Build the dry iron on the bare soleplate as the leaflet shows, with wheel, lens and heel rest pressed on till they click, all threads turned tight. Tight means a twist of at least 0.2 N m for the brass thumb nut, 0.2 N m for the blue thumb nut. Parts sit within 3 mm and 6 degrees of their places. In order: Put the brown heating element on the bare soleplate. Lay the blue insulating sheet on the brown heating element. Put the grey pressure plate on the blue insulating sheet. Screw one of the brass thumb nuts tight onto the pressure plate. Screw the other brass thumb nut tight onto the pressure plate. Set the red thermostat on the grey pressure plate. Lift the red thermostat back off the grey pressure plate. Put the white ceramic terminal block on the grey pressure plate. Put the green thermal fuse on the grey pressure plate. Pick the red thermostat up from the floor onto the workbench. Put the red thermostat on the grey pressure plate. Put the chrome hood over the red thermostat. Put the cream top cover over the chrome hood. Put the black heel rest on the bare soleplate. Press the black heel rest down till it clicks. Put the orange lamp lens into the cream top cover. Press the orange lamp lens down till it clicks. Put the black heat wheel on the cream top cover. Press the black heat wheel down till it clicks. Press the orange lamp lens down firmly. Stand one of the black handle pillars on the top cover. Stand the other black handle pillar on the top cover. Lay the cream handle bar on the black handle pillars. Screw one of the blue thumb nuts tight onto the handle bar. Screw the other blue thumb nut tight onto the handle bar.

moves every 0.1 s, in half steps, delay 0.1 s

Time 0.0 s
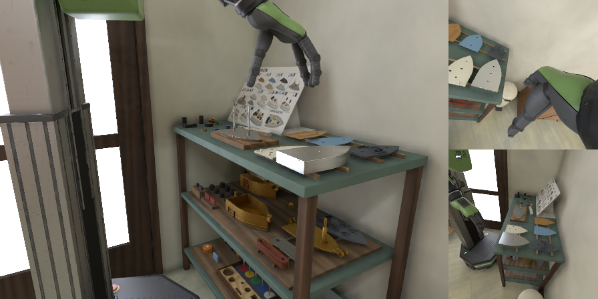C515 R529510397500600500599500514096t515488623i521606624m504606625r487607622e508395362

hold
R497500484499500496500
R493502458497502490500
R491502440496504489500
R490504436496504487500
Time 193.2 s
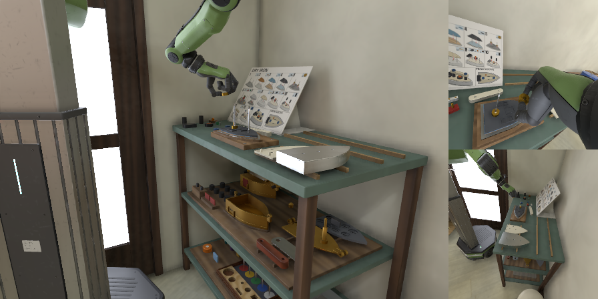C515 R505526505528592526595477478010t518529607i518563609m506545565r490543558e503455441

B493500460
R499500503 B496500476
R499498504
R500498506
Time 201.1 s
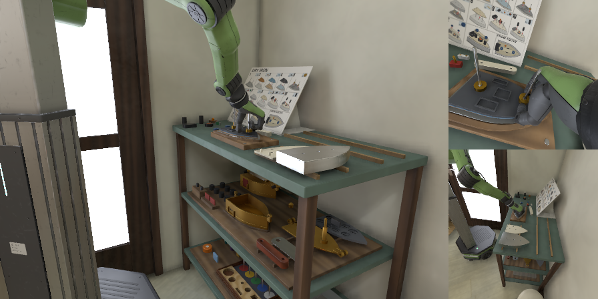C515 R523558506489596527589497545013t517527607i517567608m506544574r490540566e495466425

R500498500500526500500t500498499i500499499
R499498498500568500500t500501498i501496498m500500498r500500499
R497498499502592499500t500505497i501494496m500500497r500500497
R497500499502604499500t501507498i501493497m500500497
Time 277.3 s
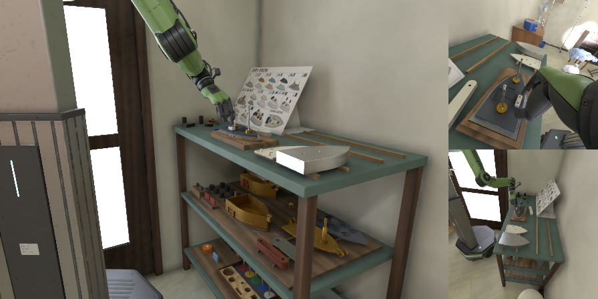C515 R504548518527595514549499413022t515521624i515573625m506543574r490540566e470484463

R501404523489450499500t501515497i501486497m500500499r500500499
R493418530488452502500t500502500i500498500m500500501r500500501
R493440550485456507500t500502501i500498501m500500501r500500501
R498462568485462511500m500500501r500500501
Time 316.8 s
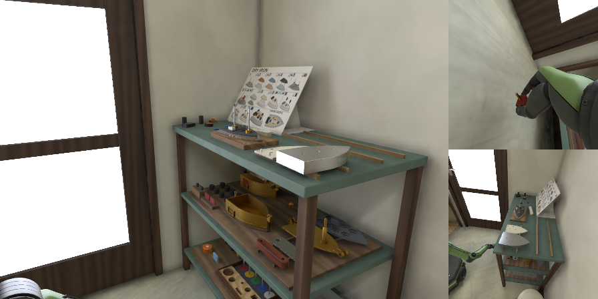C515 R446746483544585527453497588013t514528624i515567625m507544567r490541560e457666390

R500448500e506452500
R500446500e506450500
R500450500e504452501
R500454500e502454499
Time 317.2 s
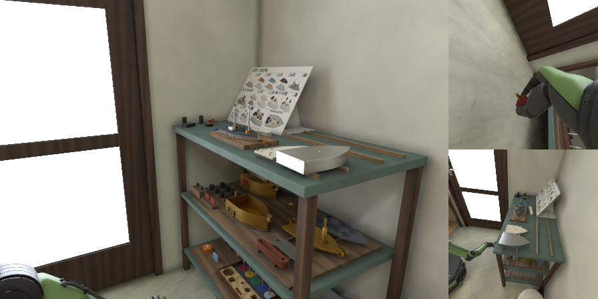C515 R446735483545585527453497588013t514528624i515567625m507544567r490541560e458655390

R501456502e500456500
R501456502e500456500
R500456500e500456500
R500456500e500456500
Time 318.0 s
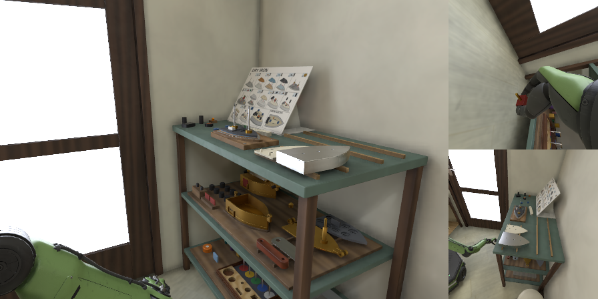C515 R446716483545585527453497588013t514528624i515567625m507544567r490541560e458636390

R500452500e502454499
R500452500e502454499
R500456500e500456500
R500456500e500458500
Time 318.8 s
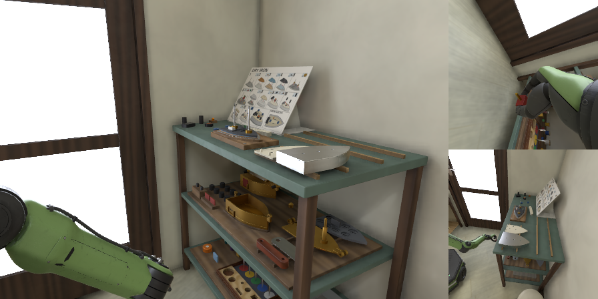C515 R446698483545585527453497588013t515528624i515567625m507544567r490541560e458619390

R500456500e500458500
R500454500e500456500
R500454500e500456500
R500454500e500454500
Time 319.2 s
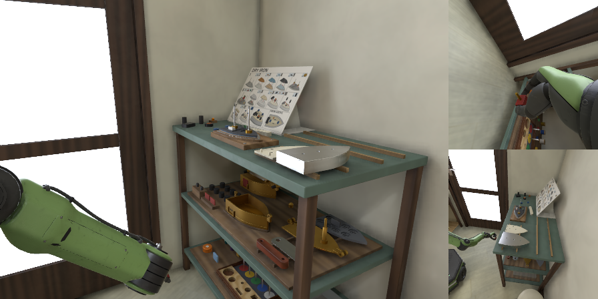C515 R446687483545585527453497588013t515528624i515567625m507544567r490541560e458607390

R501454502e500456500
R501454502t499505499e500456500
R500454500e502456499
R500458500e500458500
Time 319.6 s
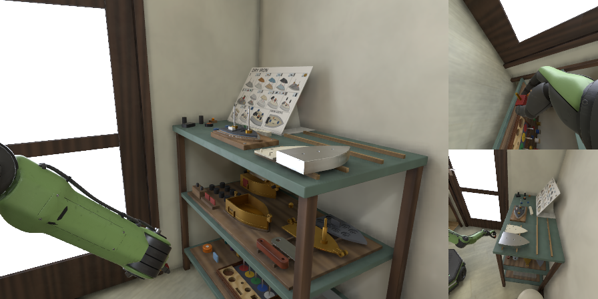C515 R446677483545585527453497588013t514528624i515567625m507544567r490541560e458597390

R500464500e496462499
R498470501e492466501
R498478501e494476500
R500486500e498486501
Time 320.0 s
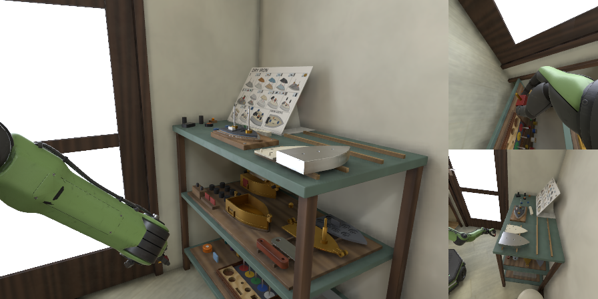C515 R446670483545585527453497588013t514528624i515567625m507544567r490541560e457590390

hold
hold
hold
R500496500
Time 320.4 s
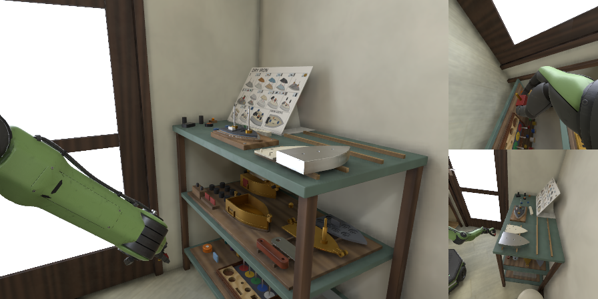C515 R446669483544585527453497588013t514528624i515567625m507544567r490541560e457589390

R500492500e502492499
R498484501e500484500
R498476501e500476500
R498470501e500470500
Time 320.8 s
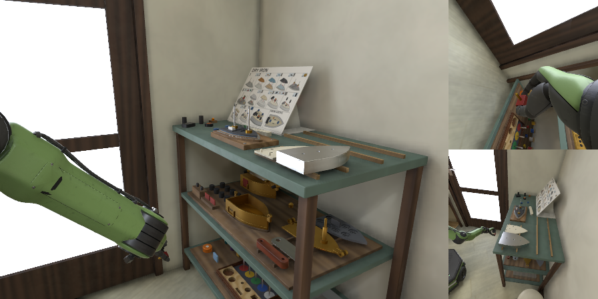C515 R446666483545585527453497588013t514528624i515567625m507544567r490541560e457587390

R500464500e500464500
R500456500e504456499
R499450498e508452499
R500448500e508452499
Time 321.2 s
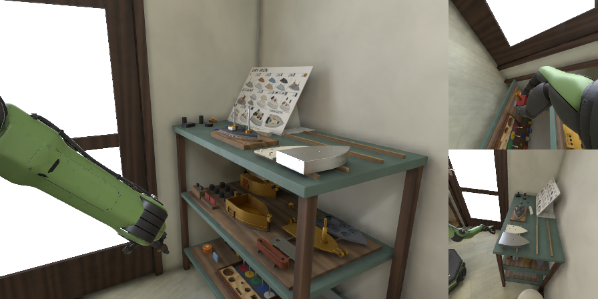C515 R446657483544585527453497588013t514528624i515567625m507544567r490541560e458578390

R500452500e504454501
R500454500e502456499
R500456500e500456500
R500454500e502454499
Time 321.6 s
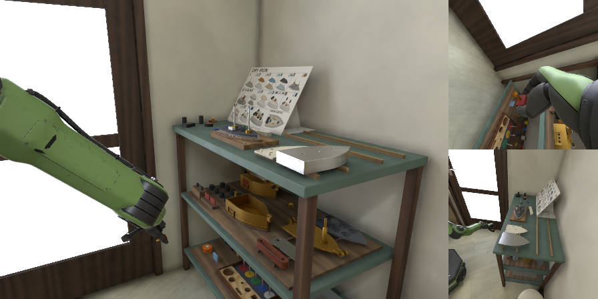C515 R446647483545585527453497588013t514528624i515567625m507544567r490541560e458568390

R500454500e502456499
R500454500e502456499
R500458500e498458501
R500458500e498458501
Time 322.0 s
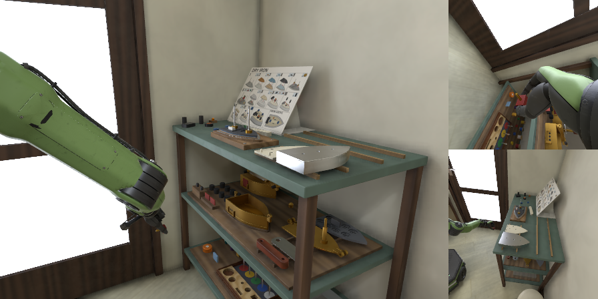C515 R446637483545585527453497588013t514528624i515567625m507544567r490541560e458558390

R500456500e500456500
R500452500e502454499
R500452500e502454499
R500456500e500456500
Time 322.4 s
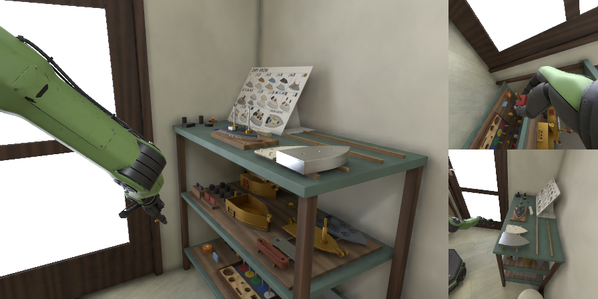C515 R446627483545585527453497588013t514528624i515567625m507544567r490541560e458548390

R500456500e500456500
R500454500t502505499e502454499
R500452500e502454499
R500454500e502454499
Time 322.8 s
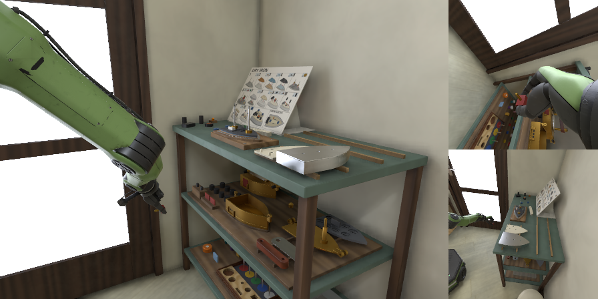C515 R446618483545585527453497588013t515528624i515567625m507544567r490541560e458539390

R500454500e502456499
R500454500e502456499
R500456500e500456500
R500454500e500456500
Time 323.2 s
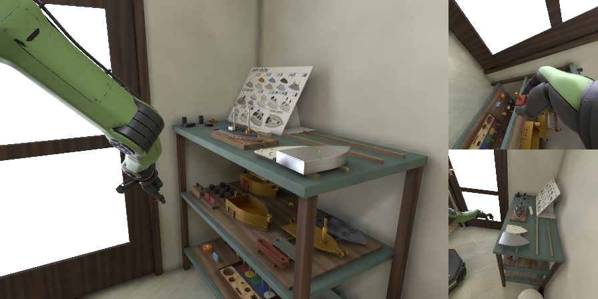C515 R446608483545585527453497588013t515528624i515567625m507544567r490541560e458529390

R498456501t499505499e498456501
R498454501e500456500
R500456500e500456500
R500454500e502454499
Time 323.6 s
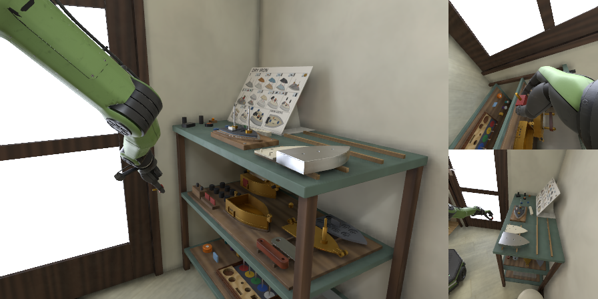C515 R446598483545585527453497588013t514528624i515567625m507544567r490541560e458519390

R500454500e502454499
R500454500e502456499
R500458500e498458501
R500466500e494462500
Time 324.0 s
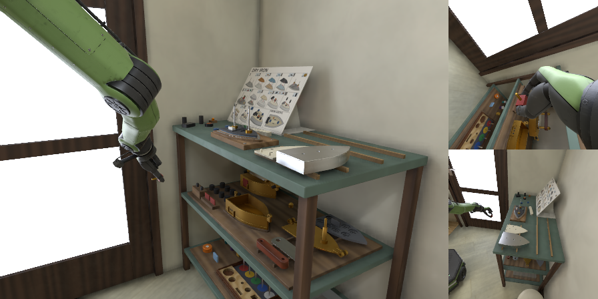C515 R446589483545585527453497588013t514528624i515567625m507544567r490541560e458510390

R500474500e492470501
R498482501e496480499
R498490501e500490500
hold
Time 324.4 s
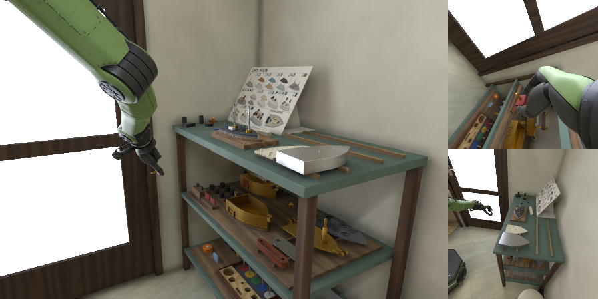C515 R446585483544585527453497588013t514528624i515567625m507544567r490541560e456505390

hold
R514480498505504517500
R527462498510510537500
R533454498508512546500t501506499i501494499r500500499
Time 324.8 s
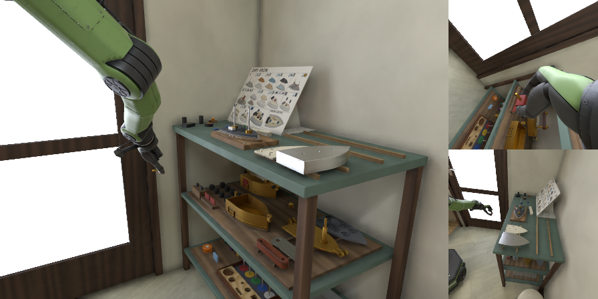C515 R448581483534589529457488589013t514528624i515567625m507544567r490541560e462500390

R533454498502512546500t501505499
R530454501498512547500
R528454504494512546500
R528452504489512545500
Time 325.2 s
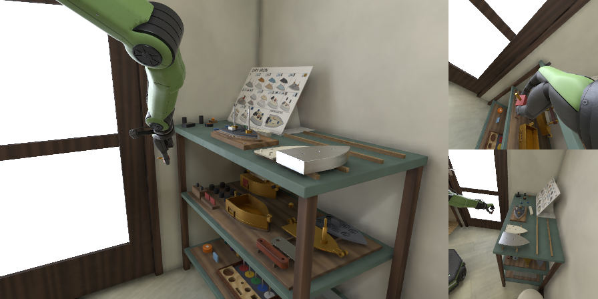C515 R454572483505596526471476593013t514528624i515567625m507544567r490541559e472486392

R529450506487512546500
R528448508485512547500
R528448508481514546500
R525446507478514545500
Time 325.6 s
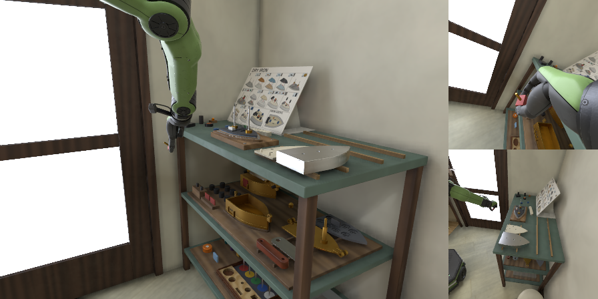C515 R458561484474595516488480597013t514528624i515567625m507544567r490541559e475474397

R525444505478514545500
R522442504478514543500
R523442501475516541500
R521442500475516541500
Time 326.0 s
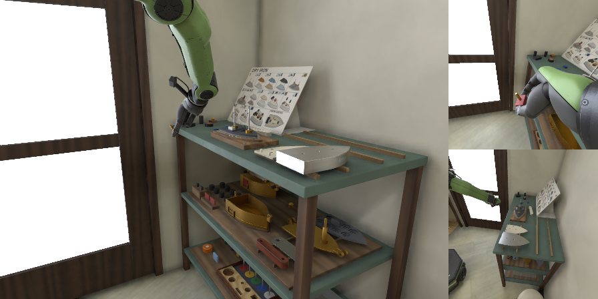C515 R463549484446584505502496600013t514528624i515567625m507544567r490541559e475468402

R518446498478514536500
R515454500482512529500
R510466499486510521500
R506480498492506513500
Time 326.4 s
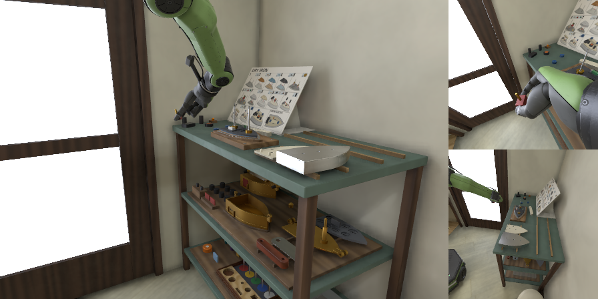C515 R465538484429570500511511599013t514528624i515567625m507544567r490541559e475465403

hold
hold
hold
B501500498
B502500490
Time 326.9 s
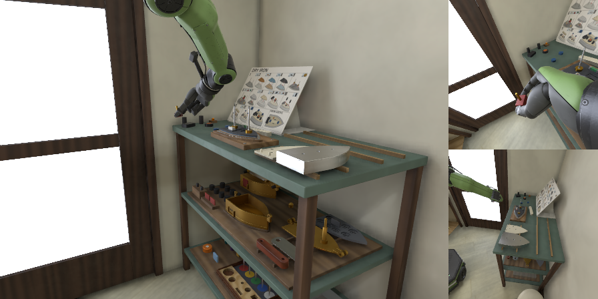C515 R466537484427568499511513599013t514528624i515567625m507544567r490541559e475465404

B505500479
R502500499 B508500467
B511500458
R502500499 B513499448
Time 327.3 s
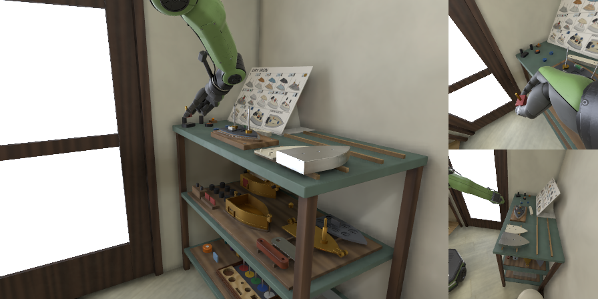C515 R478537479428569506520513597013t514528624i515567625m507544567r490541559e480465398

B515499440
R501500497 B517499434
B518499429
R500500500 B519499424
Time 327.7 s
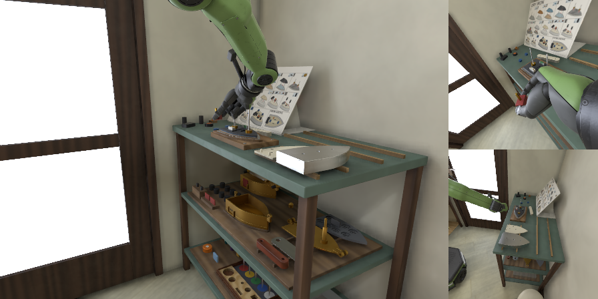C515 R501537466429569518536513593013t514528624i515567625m507544567r490541559e488465388

B520498421
B520498419
B520498420
B520498424
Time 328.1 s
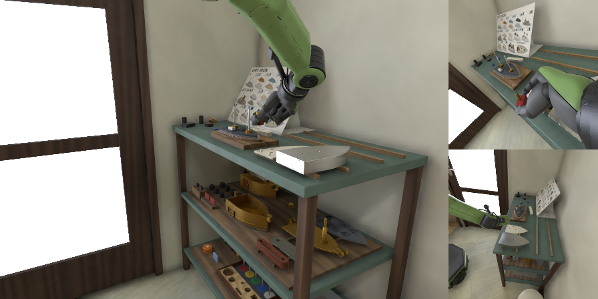C515 R531538438437569536559513580013t514528624i515567625m507544567r490541559e498465364

B519499427
B517499432
B516499437
B514499444
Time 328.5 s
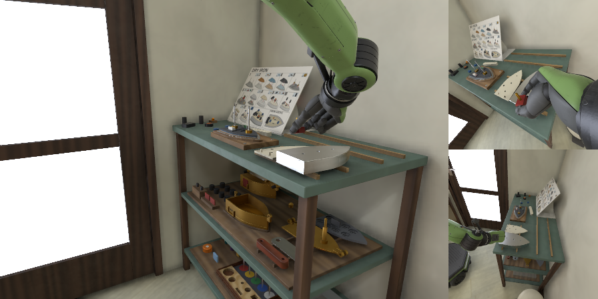C515 R549538411445569548574513566013t514528624i515567625m507544567r490541559e502465346

B512499453
B509499463
R499498503 B506499474
B504499485
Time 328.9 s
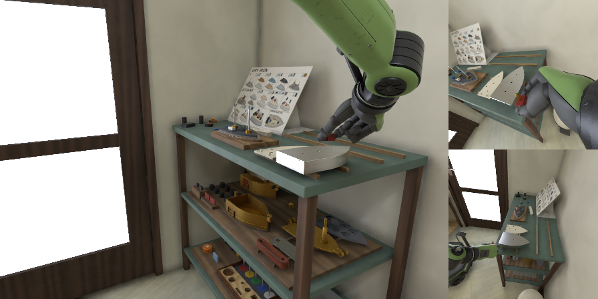C515 R556538395451569554581513557013t514528624i515567625m507544567r490541559e502465335

R497498503 B503499494
B507499500
B516500502
B528500504
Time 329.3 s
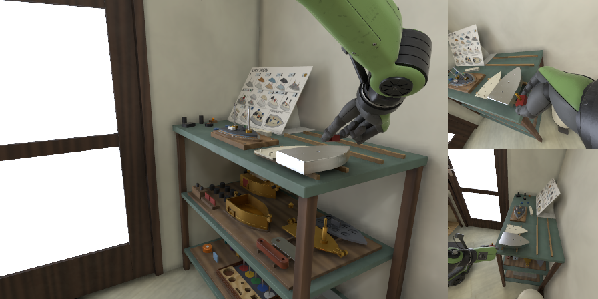C515 R557537396452568555582513556013t514528624i515567625m507544567r490541559e502465337

B538500505
B547500507
B554500508
B560500508
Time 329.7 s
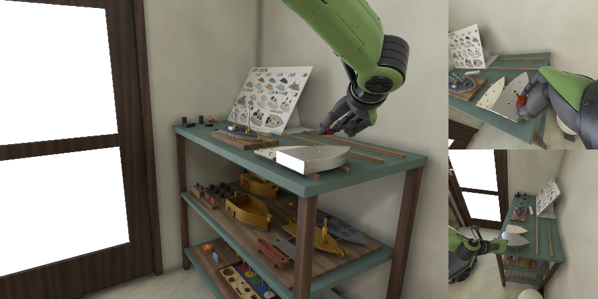C515 R560537414451568554581513557013t514528624i515567625m507544567r490541559e505465351

B564500507
B567501508
B568501508
B567501507
